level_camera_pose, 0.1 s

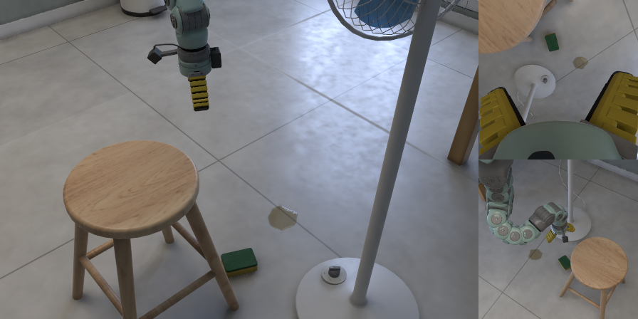R -97 640 980, 3 100 -1, -17 2 98, 87. Camera 1204, 0 65 76, 100 1 0
R476660495503600499483502598087

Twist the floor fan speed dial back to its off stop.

R483661493506600497499503600087
